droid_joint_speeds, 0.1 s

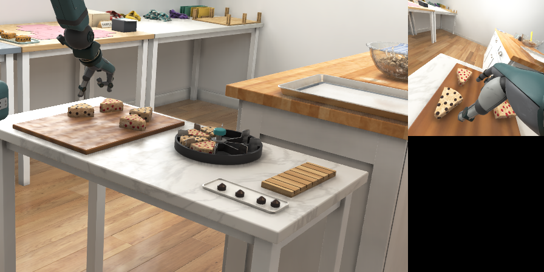R joints 3 44 104 -12 31, 690 1 102, 19 30 -93, 89 -46 4, 59, tips 15 -4 125, 15 97 125, 7 43 75. Torso joints 670. Base. Camera -882 -834 534, 91 28 -30, 32 -94 8

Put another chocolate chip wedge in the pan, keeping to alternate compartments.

[-0.22, 0.18, -0.05, -0.15, 0.38, 0.39, 0.000, 0.000, 0.000, 0.000, 0.000, 0.000, 0.000, 0.000, 0.000, 0.000, 0.000, 0.000, 0.00]
